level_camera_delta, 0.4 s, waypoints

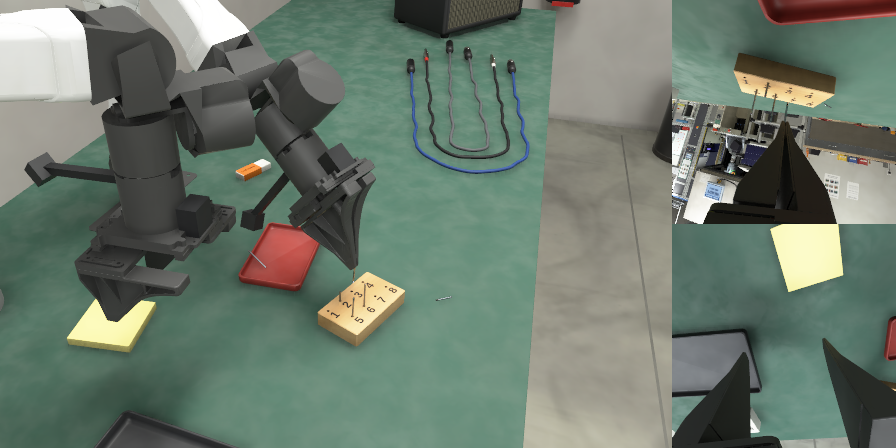R -204 408 476, 1 100 -4, 26 3 96, 75. L 18 457 584, 60 64 -47, 60 2 80, 1. Camera 523, 0 57 82, 100 -1 0

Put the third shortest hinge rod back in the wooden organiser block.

R500500500500500500500 L500501500500502496499
